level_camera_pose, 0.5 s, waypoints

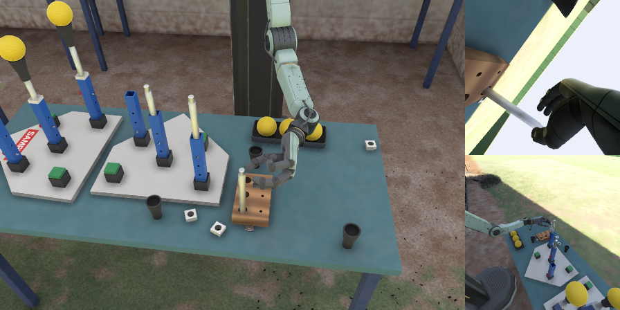R 35 811 736, -93 0 -37, 37 0 -93, 38, tips 19 28 149, 30 84 150, 8 85 150, -13 48 79. Base. Camera 991, -2 71 71, 100 3 0
R509703434407500463537500407038t500500500i500500500m500500500r500500500 B500500500

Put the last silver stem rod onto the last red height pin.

R502703431407500463537500407037t500499501m500499500
